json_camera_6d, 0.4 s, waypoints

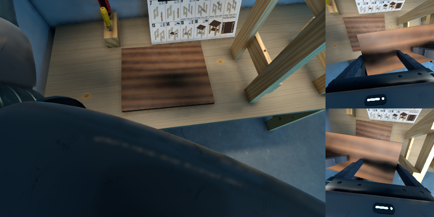R 246 -308 300, -20 39 90, 97 -3 23, 128. L 41 -285 292, 21 34 92, 97 -19 -15, 128. Base. Head 22 68. Camera 705, 0 -37 -93
{"right": {"position": [0.246, -0.308, 0.300], "rotation": [-0.116, -0.920, 0.375, 0.973, -0.030, 0.227], "gripper": 0.128}, "left": {"position": [0.041, -0.285, 0.292], "rotation": [-0.123, -0.921, 0.369, 0.971, -0.189, -0.147], "gripper": 0.128}, "base": [0.000, 0.000, 0.000], "head": [0.390, 1.186]}

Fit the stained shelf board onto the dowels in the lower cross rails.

{"right": {"position": [0.234, -0.306, 0.297], "rotation": [-0.123, -0.920, 0.372, 0.962, -0.019, 0.273], "gripper": 0.128}, "left": {"position": [0.050, -0.286, 0.290], "rotation": [-0.128, -0.921, 0.368, 0.959, -0.210, -0.192], "gripper": 0.128}, "base": [0.013, -0.010, 0.002], "head": [0.389, 1.185]}
